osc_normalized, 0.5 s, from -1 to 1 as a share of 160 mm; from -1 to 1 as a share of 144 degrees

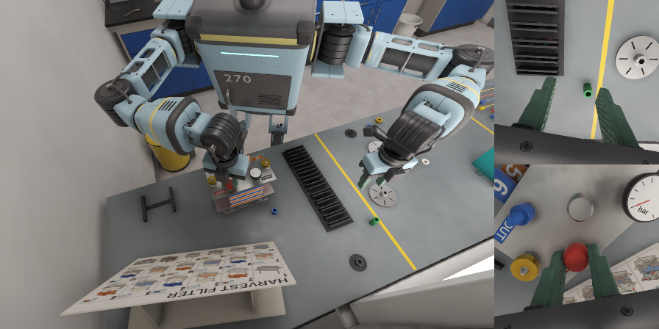R 470 -7 162, 0 -1 -100, 9 100 -1, 25. L 406 390 162, 0 0 -100, -34 94 0, 44. Base. Camera 783 121 726, -56 -13 -82, -18 98 -4

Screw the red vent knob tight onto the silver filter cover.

[0.000, -0.002, -0.002, 0.001, -0.003, -0.421, 1.00, 0.000, 0.000, 0.000, 0.000, 0.000, 0.000, 0.19, 0.000, 0.000, 0.000]
